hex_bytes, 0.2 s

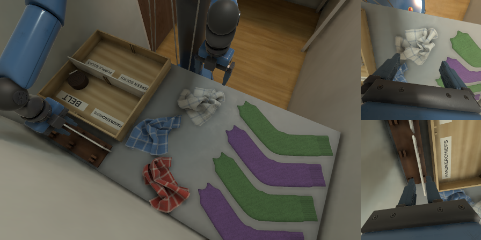R -407 562 207, 0 100 0, 48 0 88, 26. L 87 532 385, 0 100 0, 87 0 -49, 94. Base. Camera 731, -4 93 37, 100 4 0

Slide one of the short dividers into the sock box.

80680A81C800800800B7E80D7FD817800800800000800800800
